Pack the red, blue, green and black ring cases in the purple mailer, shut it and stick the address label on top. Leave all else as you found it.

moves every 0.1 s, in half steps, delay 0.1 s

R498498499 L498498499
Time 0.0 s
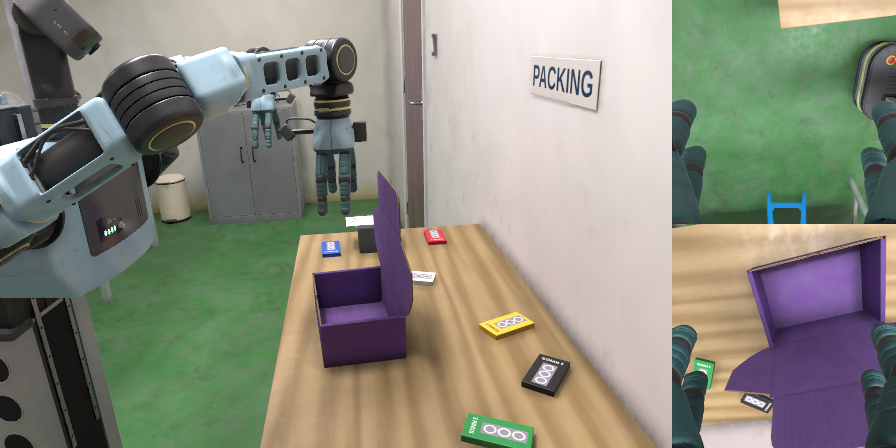C519 R496561464500600500512500599112t519434631i519566631m481566631r481434631e443513408 L446562625500600500488500401111t519566631i519434631m481434631r481566631e384514580

B500501500
B499505498
R498500499 B499511496
B498517495
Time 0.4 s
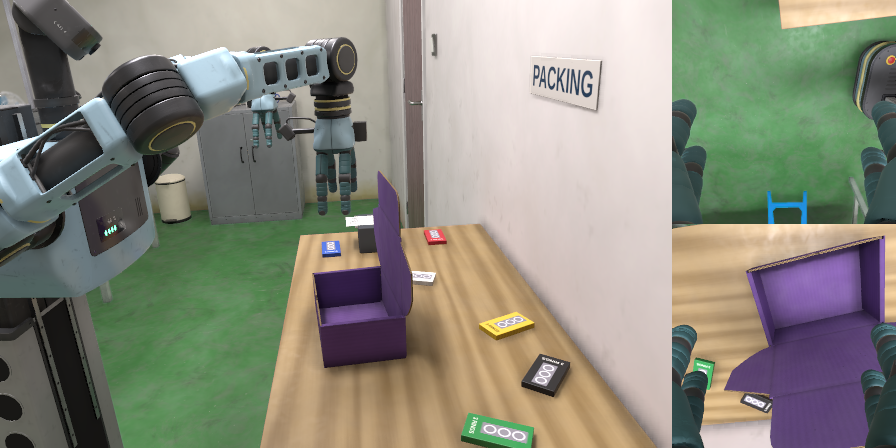C519 R496561464500600500512500599112t519434631i519566631m481566631r481434631e443513409 L446561626500600500488500401111t519566631i519434631m481434631r481566631e384514581

B498523494
B497528492
B497532490
B497536488
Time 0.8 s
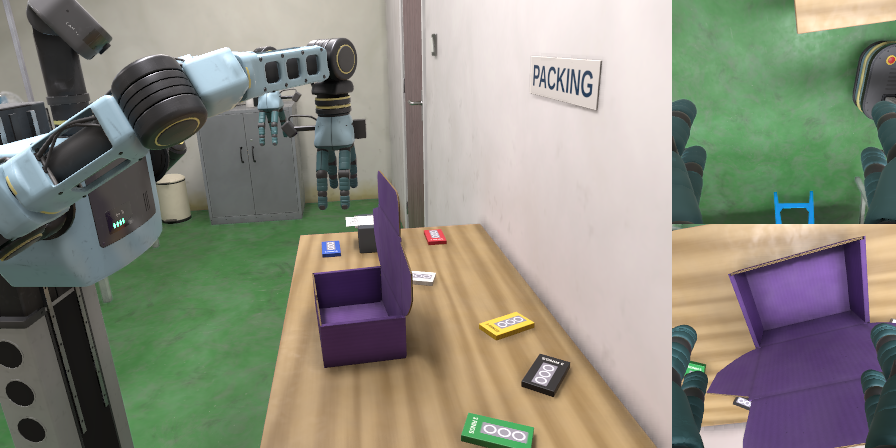C519 R496561473500600500514500599112t519434631i519566631m481566631r481434631e442513418 L450562636500600500486500401111t519566631i519434631m481434631r481566631e386514591

B497541487
B496545486
B495549485
B495552484
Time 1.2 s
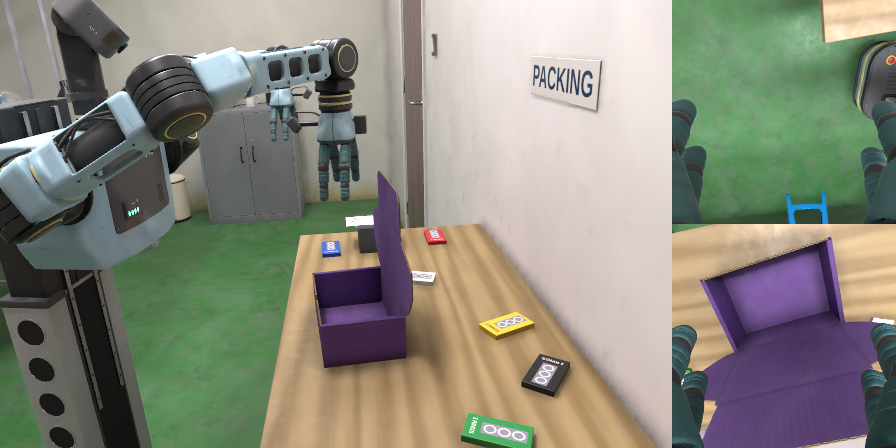C519 R497561486500600500518500598112t519434631i519566631m481566631r481434631e441513433 L458561651500600500482500402111t519566631i519434631m481434631r481566631e392514608

R496498499 B495554484
B495556483
B495559482
B495560481
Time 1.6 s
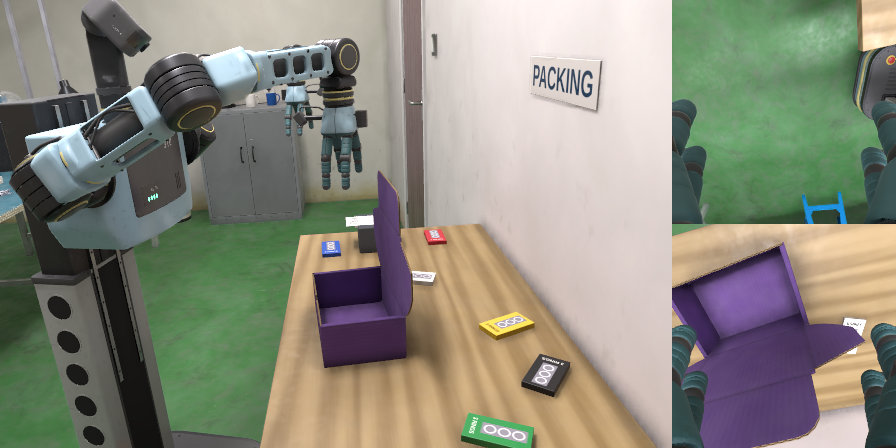C519 R499561504500600500523500597112t519434631i519566631m481566631r481434631e440513453 L468561670500600500477500403111t519566631i519434631m481434631r481566631e400514630

B495560481
B495561481
B495561482
B495560482
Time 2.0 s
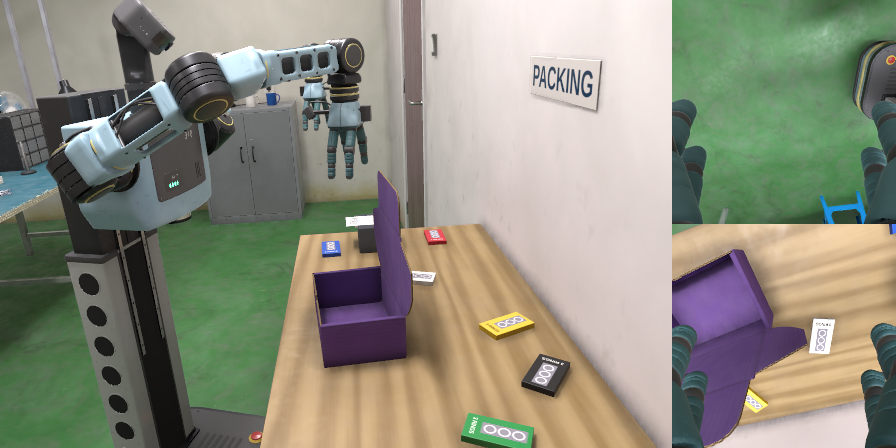C519 R502561523500600500529500596112t519434631i519566631m481566631r481434631e440513475 L481562691500600500471500404111t519566631i519434631m481434631r481566631e411514655

B495558482
B495556482
B495554483
B495552484
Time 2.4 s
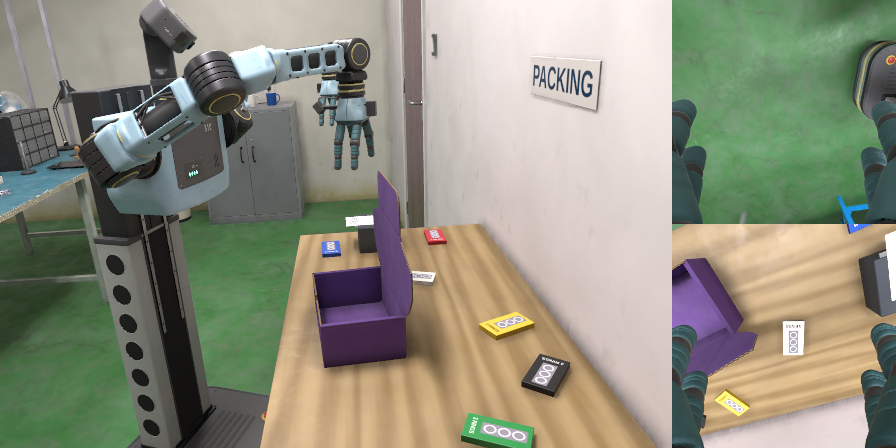C519 R506561542500600500534500594112t519434631i519566631m481566631r481434631e442513497 L494562710500600500466500406111t519566631i519434631m481434631r481566631e422514678

B495549485
B496545486
B497541488
B497536489
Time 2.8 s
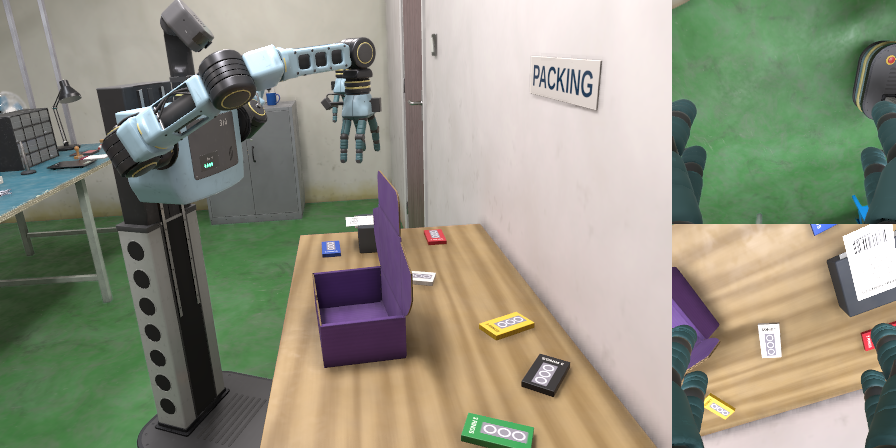C519 R510561557500600500538500592112t519434631i519566631m481566631r481434631e444513516 L506562726500600500462500408111t519566631i519434631m481434631r481566631e432514697

B497532490
B497527491
B498522493
B498516495
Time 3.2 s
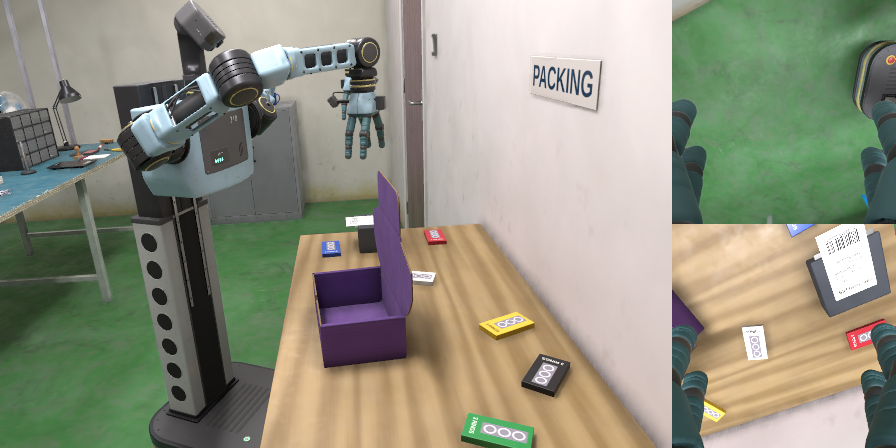C519 R513561566500600500541500591112t519434631i519566631m481566631r481434631e446513527 L513562735500600500459500409111t519566631i519434631m481434631r481566631e440514710

B499511497
B499506499
hold
hold
